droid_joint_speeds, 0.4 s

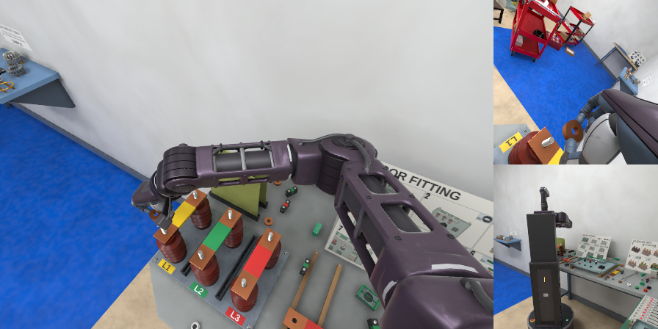R joints 72 14 -88 104 56 -59 29, 424 144 228, 0 0 -100, 43 90 0, 13, tips 14 21 91, 15 56 92, 5 38 56, -9 35 49, -18 34 45. Torso joints 807. Base. Head -9 49. Camera 129 -13 705, 65 -10 -75, -15 -99 0

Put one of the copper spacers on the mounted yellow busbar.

[-0.09, -0.03, -0.05, -0.09, -0.08, 0.06, -0.03, 1.00, 0.000, 0.000, 0.000, 0.000, 0.000, 0.000, 0.000, 0.000, 0.000, 0.000, 0.000, 0.000, 0.000, 0.000, 0.000, 0.000, 0.000, 0.000, 0.000, 0.00, 0.00]
